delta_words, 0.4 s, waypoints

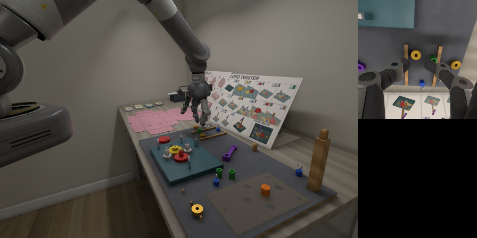R 74 270 782, -1 100 0, -38 0 92, 25, tips 0 -26 176, 30 123 159, 0 23 178, -30 123 159. Base. Camera 374, -2 32 95, 100 8 0

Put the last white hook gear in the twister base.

R right 47 down 24 away 116 ccw 2 open 1t500501500i500503497m500500500r500502498 B500500500
